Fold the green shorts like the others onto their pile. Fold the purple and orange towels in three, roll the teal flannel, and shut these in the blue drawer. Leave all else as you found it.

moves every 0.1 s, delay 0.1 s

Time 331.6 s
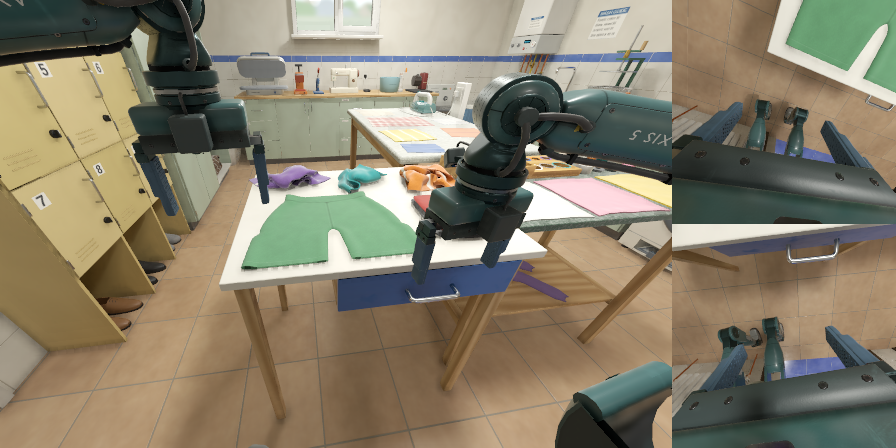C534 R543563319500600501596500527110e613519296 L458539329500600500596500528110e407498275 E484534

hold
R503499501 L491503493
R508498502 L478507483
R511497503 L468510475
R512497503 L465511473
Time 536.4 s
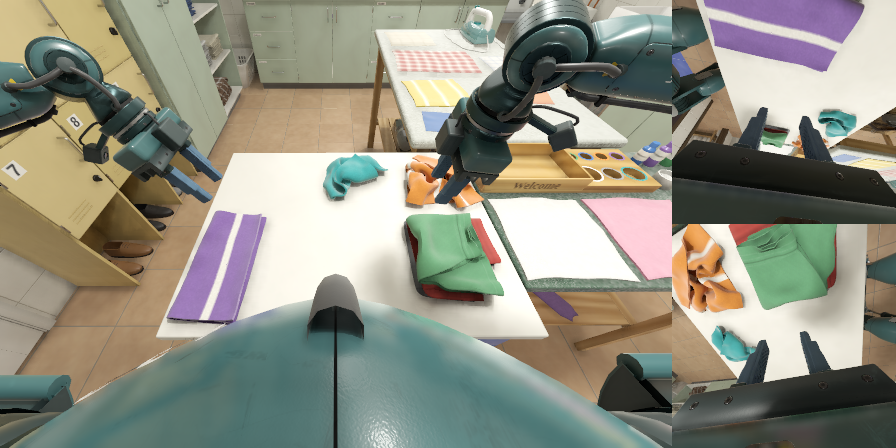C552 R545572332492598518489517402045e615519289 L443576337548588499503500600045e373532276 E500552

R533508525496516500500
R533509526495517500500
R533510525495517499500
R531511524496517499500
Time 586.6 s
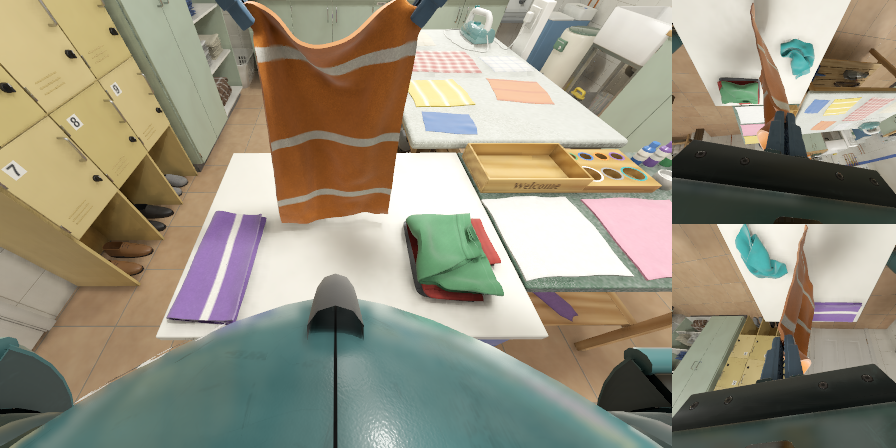C552 R526520357452584526499529404004e601508299 L470520357548584525501471596002e396498291 E500552

hold
hold
hold
hold
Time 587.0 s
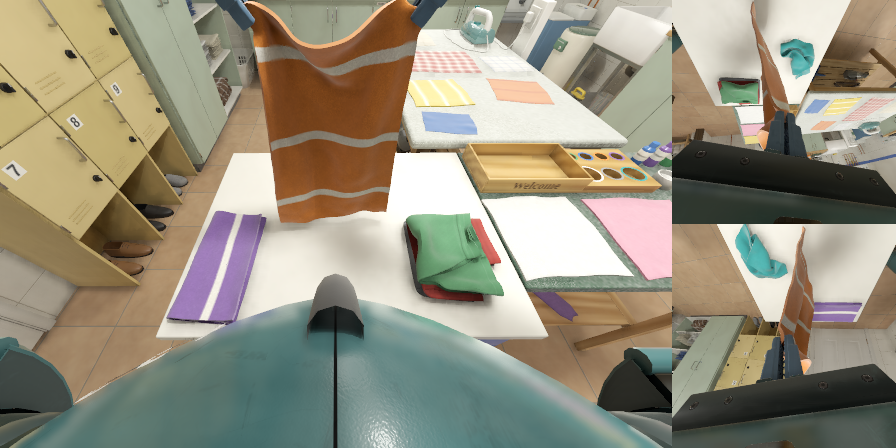C552 R526520357452584526499529404004e601508299 L470520357548584525501471596002e396498291 E500552

hold
hold
hold
R502500507502500498500 L498500506502499502500
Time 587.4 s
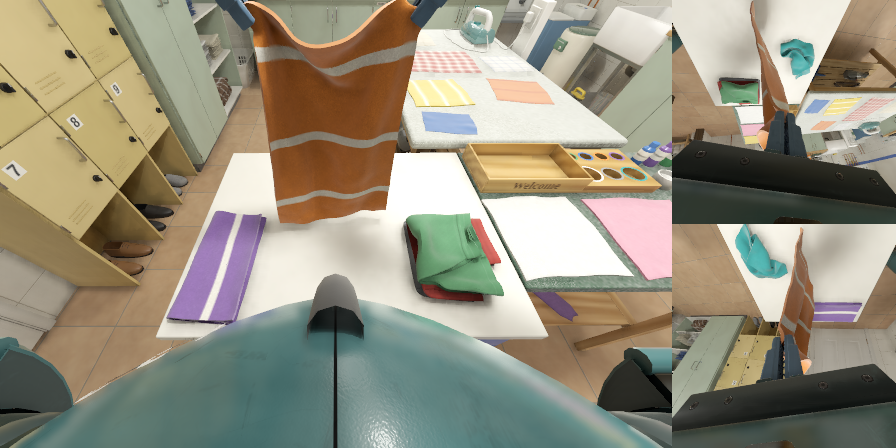C552 R526520357452584526499529404004e601508299 L470520357548584525501471596002e396498291 E500552

R504501514504501496500 L496501513504498504500
R506504519505502494500 L494504519506497506500e508493502
R507507520506502493500 L493507520506497507500
R506511513505502493500 L495511513505497507500
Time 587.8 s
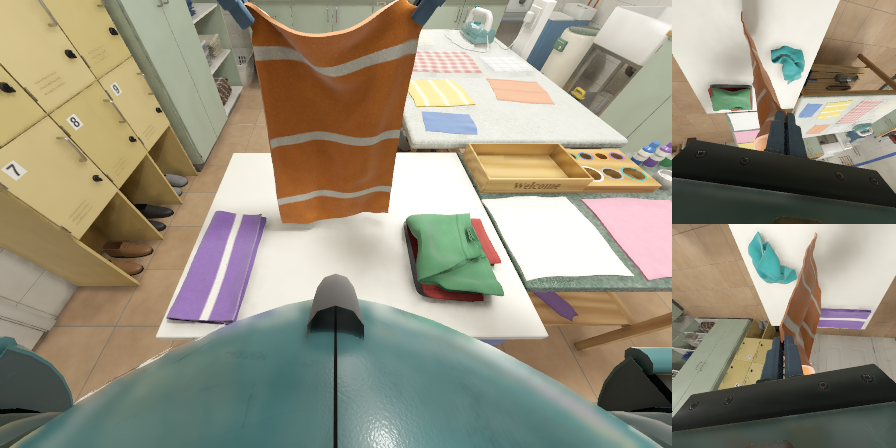C552 R528521363458585531500534406004e599508299 L468521363542585531500466594002e397497292 E500552

R504516503503502494500e503499498 L497516503503498506500
R502524493500502496500e508503496 L498523493500498504500
R502529487498501497500 L498528487498499503500
R502531484497500497500 L499531483497499503500
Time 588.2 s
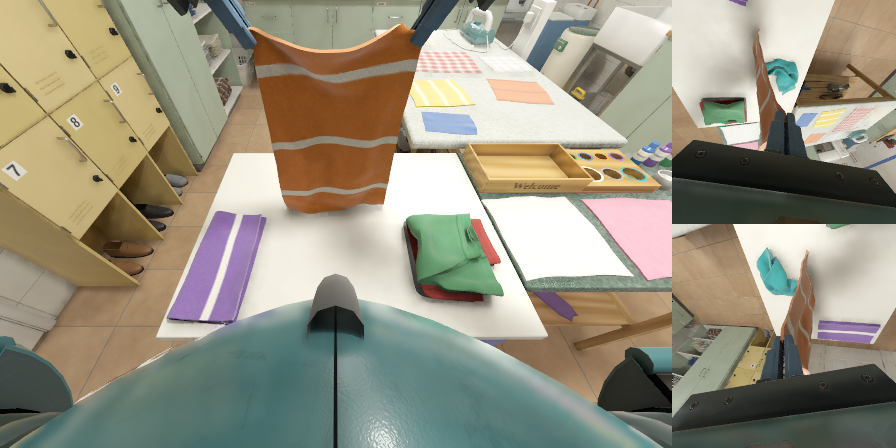C552 R529529363465587534500537407004e600508299 L467529363534587535499463593002e398496292 E500552

R501528483497501498500 L499529482497499502500
R500525480497501498500 L499525480497499502500
R501522479496500498500 L499521479497500501500
R501519477496500498500 L500519477496500501500
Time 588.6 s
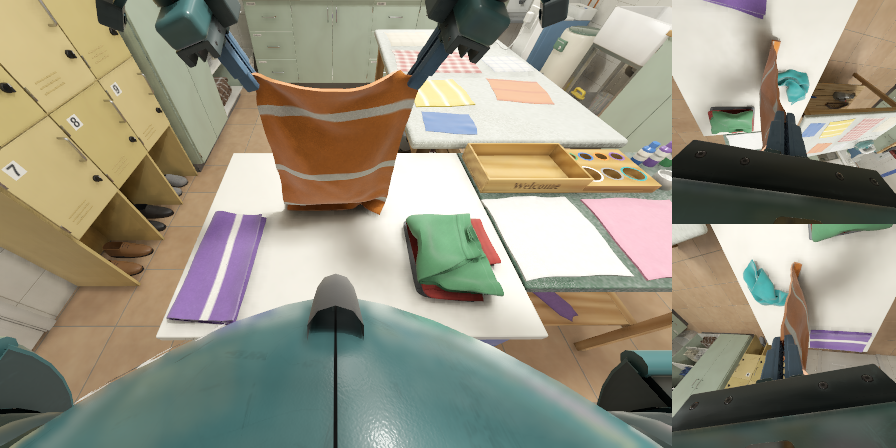C552 R530541356468590531500533406004e604512297 L467541356531590531500467594002e393499290 E500552

R500518475496500499500 L500519475496500501500
R500518473496500499500 L500518473496500502500e493500492
R500517473496500499500 L500516472496500502500
R500517472496500498500 L500516472496499501500
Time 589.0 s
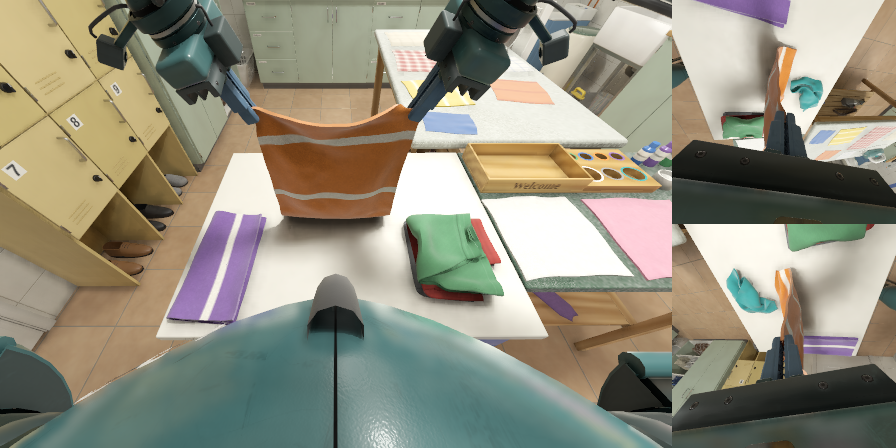C552 R530548345470592526500528404004e608515295 L467548345530592527500472596002e390500287 E500552

R500517472495500498500 L499517472496499501500
R500517472495500498500e507500493 L499517472495500501500
R501517473495500499500 L500517472495500501500
R501517474495500499500 L500518473494500501500
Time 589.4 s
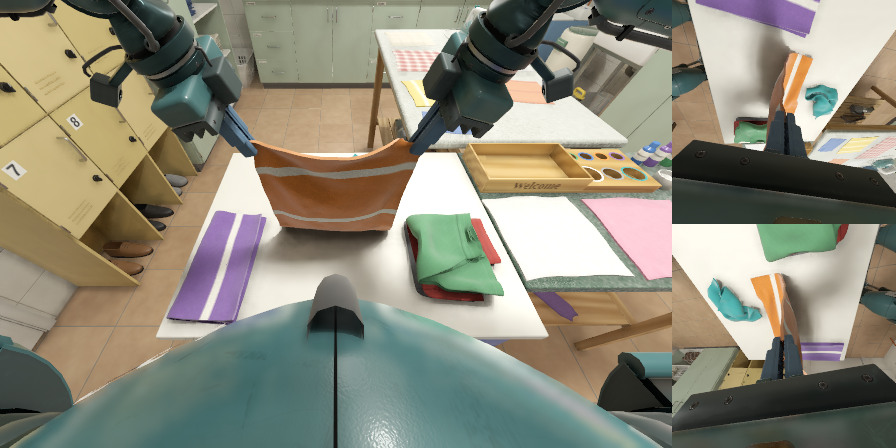C552 R530555333472594521501522402004e611516292 L467555333528594521500478598002e387502284 E500552

R500519474493500499500 L500518474493500501500
R500519474492500499500 L500519474492500501500e499501499
R500519473491500499500 L500519474491500501500
R500519473491500499500 L500518473491500501500
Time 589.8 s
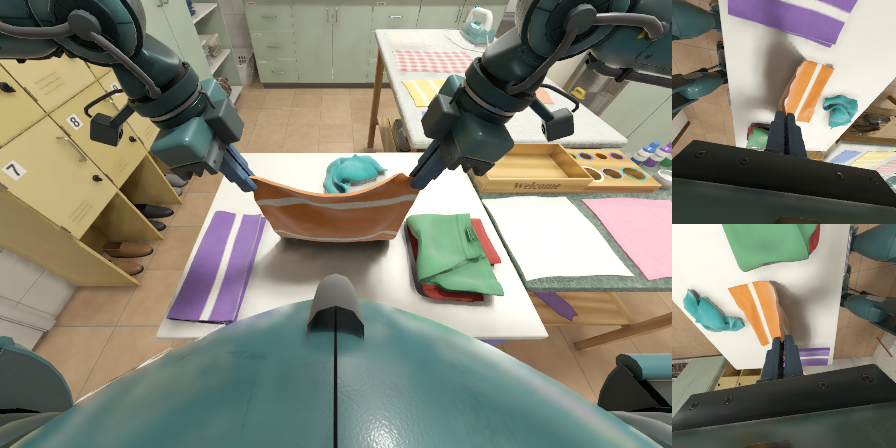C552 R530563322473596512500513401004e614518290 L467563322527596512499487599002e385503283 E500552

R500519474491500499500 L499519473491500501500
R500519475491500499500 L499519474492500501500
R500519475491500499500 L500519475492500501500
R500517476492500499500 L500517476492500501500
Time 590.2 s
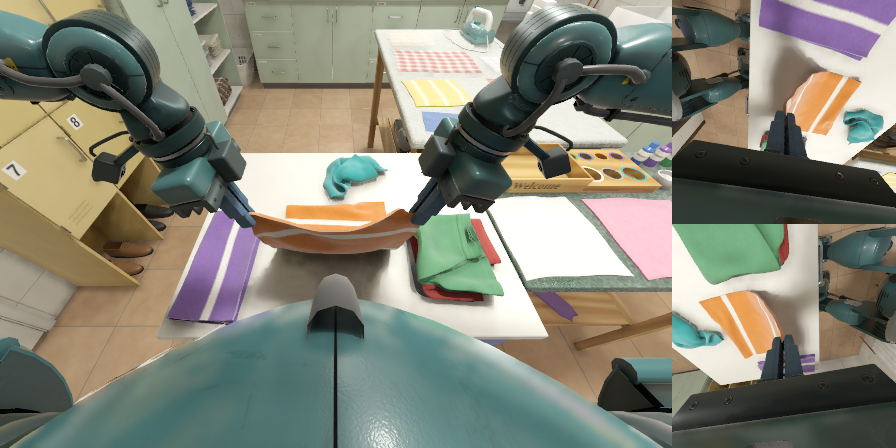C552 R530571311474597500500500400004e615521290 L467571311525597501499499600002e384506283 E500552

R501515479493500499500 L500515479493500501500
R501512484494500499500 L500512483494500501500
R500509488496500500500 L500509488496500500500
R500505494498500500500
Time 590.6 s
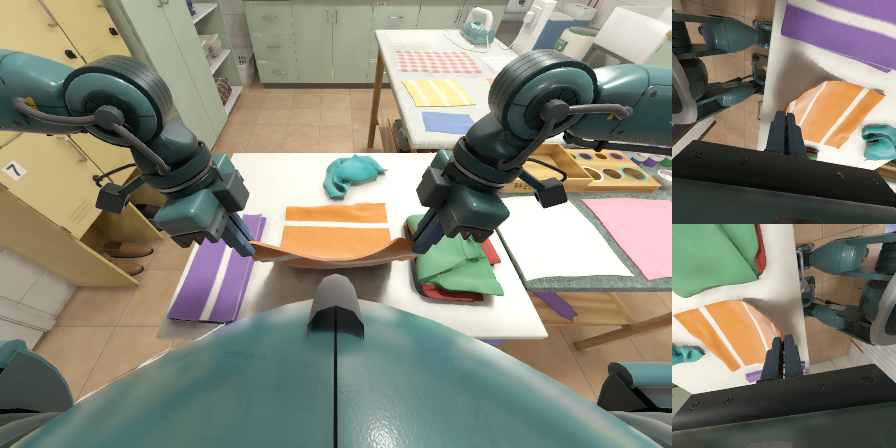C552 R530577303475597491500491400004e615524290 L467577303524597492499508600002e384508284 E500552

R500502498 L500501498499500500500
R500500500 L500500500
hold
hold
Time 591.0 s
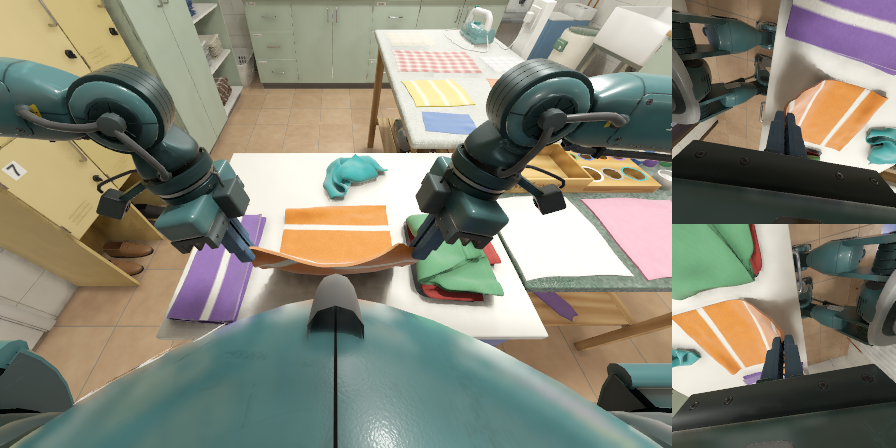C552 R530578302475596490500490400004e615525290 L467578302524597491499510600002e383509285 E500552

hold
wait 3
R500503497498500500500 L500502497498500500500
R500506494497500500500 L500505494497500500500e501499501
R500509490495500500500 L500509490495501500500
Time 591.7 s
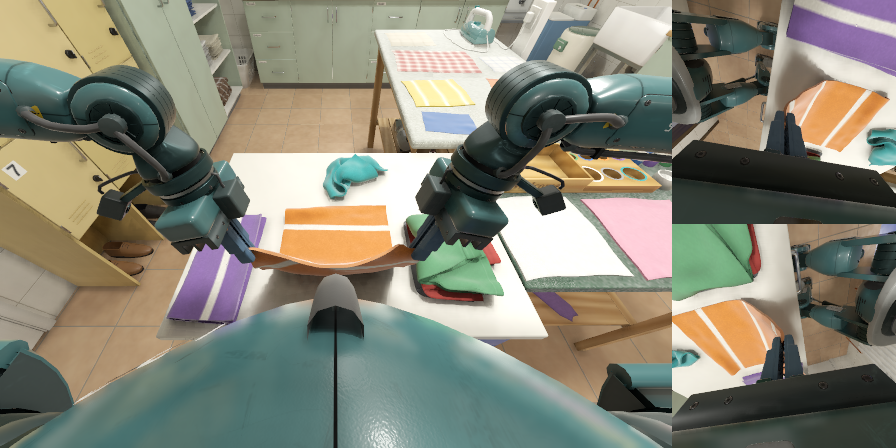C552 R530578302475596489500489401004e615525290 L467578302524596489499511599002e383509285 E500552

R501511487494500500500 L499511487494501500500
R501514484493500499500e499504501 L499514484493500500500
R500516482492500499500e501505501 L499515483492500500500
R500516482492500499500e499507502 L500516482492500501500
